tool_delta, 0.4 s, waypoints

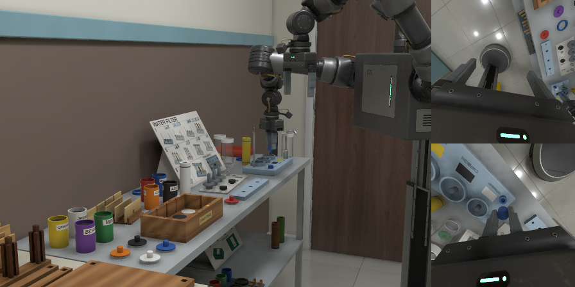R 241 401 2248, 0 100 0, 56 -1 -83, 22. L 256 120 1625, 0 100 0, -47 0 88, 110. Base. Camera 528, 0 17 99, 100 0 0

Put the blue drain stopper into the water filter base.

R500500547501500500478 L500499500 B500500500
